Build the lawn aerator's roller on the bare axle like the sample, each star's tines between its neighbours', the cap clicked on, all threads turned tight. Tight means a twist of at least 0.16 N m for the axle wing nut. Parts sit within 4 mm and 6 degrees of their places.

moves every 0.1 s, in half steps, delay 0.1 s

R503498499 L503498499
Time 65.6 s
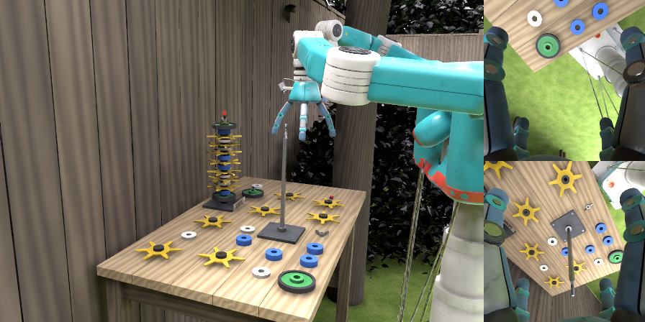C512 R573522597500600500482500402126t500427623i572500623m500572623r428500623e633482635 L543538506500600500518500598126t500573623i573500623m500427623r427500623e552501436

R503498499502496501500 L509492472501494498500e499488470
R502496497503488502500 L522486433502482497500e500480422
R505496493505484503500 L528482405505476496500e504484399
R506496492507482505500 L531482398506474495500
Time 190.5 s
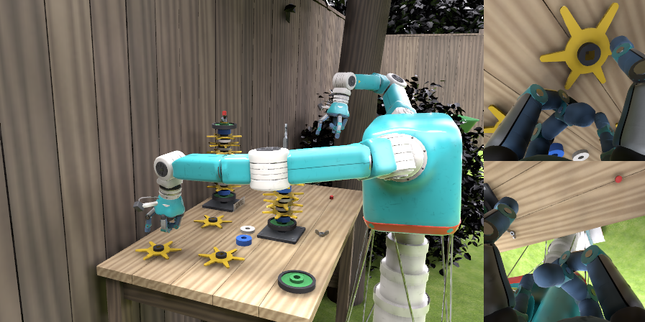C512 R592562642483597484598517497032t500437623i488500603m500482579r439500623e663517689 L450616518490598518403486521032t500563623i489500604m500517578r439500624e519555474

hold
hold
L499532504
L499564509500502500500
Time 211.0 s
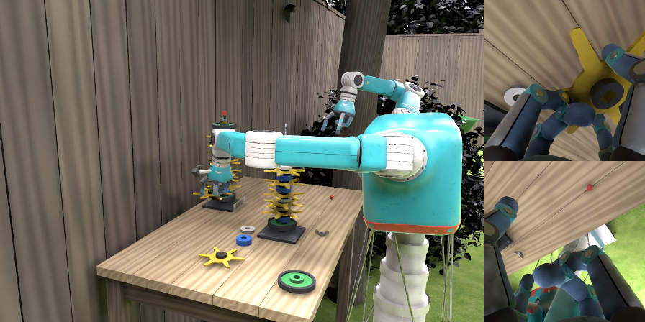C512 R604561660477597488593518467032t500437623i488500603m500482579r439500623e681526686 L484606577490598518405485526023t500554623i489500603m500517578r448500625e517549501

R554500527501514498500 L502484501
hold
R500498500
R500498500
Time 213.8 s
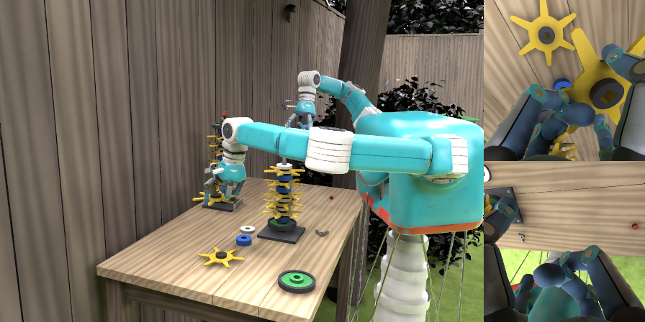C512 R560561639489597477594518528032t500437623i488500603m500482579r439500623e623526697 L493589522485598514401485494023t500554623i489500603m500517578r448500625e550541461

R461496451496464502500 L526434522502512501500
R458498452499464502500 L526436522500510500500
R458504452499464502500 L525436520500510500500
R459510450497464501500 L527434521500512500500
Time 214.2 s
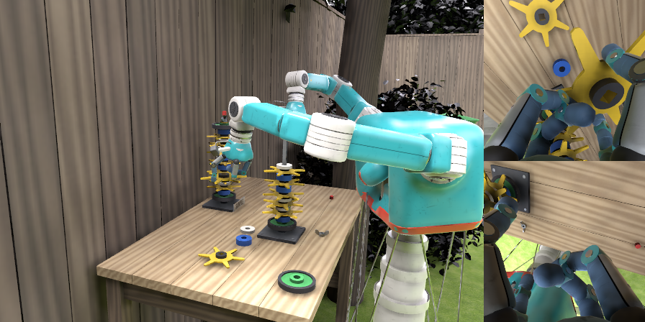C512 R550561628495596474583519552032t500437623i488500603m500482579r439500623e607519694 L498576527486598515401485503023t500554623i489500603m500517578r448500625e550534462

R457516449497464501500 L528434519500510500500
R454522450497464501500e430484464 L526436518501510498500
R456530451497464501500 L525438517501510498500
R457536449497464501500 L525436520502510501500
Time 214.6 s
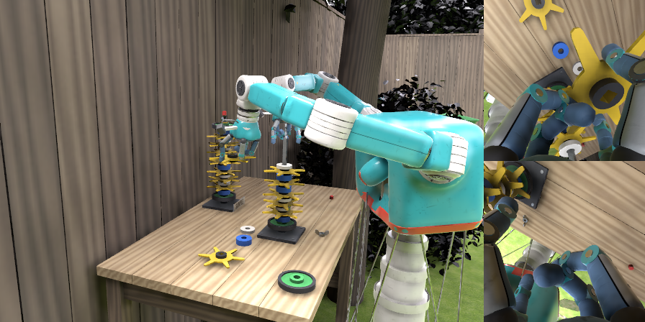C512 R540566617503596472566520573032t500437623i488500603m500482579r439500623e591516687 L504562532488598517402486511023t500554623i489500603m500517578r448500625e551527465

R459546450497464501500 L527436521500512500500
R456550451497464501500 L529436522500512500500
R456554451497464501500 L529438525500512500500
R459556450497464501500 L532440524500514500500
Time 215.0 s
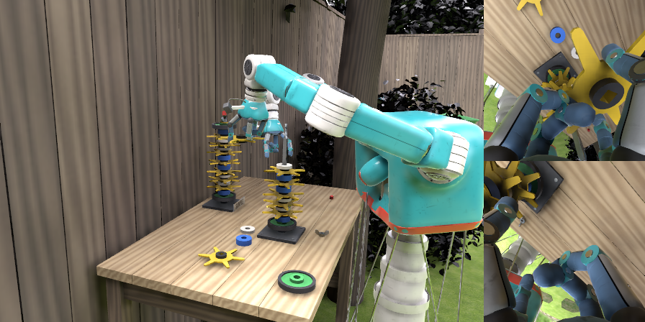C512 R531577606511595472543521588032t500437623i488500603m500482579r439500623e574518677 L510549536489598518403486520023t500554623i489500603m500517578r448500625e552520468

R457558449497464501500 L536442529500516500500
R456558451497464501500 L537448530500516500500
R456560451497464501500e441540433 L541450533502516501500
R457560449498464499500e447538428 L544454535502518501500
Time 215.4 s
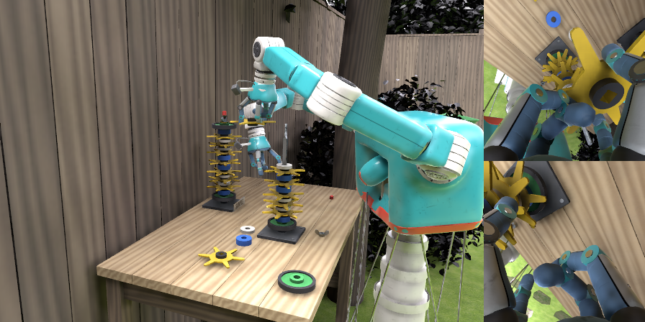C512 R521591595519595474517523596032t500437623i488500603m500482579r439500623e559526665 L517537543491598519406486531023t500554623i489500603m500517578r448500625e554514474

R459558450500464500500e451544423 L547462537500520500500
R457558449499464502500 L548466540500522500500
R456558451497464501500 L549476541500522500500
R457558449498464499500 L553482543500522500500
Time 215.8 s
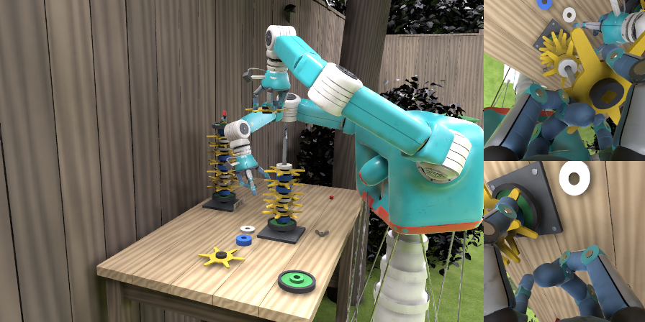C512 R511605584526594480490523597032t500437623i488500603m500482579r439500623e548536647 L527530551494598520412485546023t500554623i489500603m500517578r448500625e555510480

R457556449498466499500 L553490543500522500500
R459552453497468501500 L551496539502522501500
R474532470499478502500 L532498524502514501500
R490508490 L513496509
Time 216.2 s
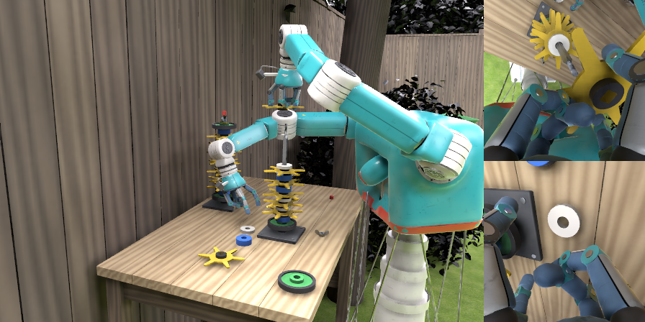C512 R503618574532594486466525591032t500437623i488500603m500482579r439500623e543550625 L538529560497598521421485559023t500554623i489500603m500517578r448500625e556508485

R499498502
hold
hold
L505516482500498500500
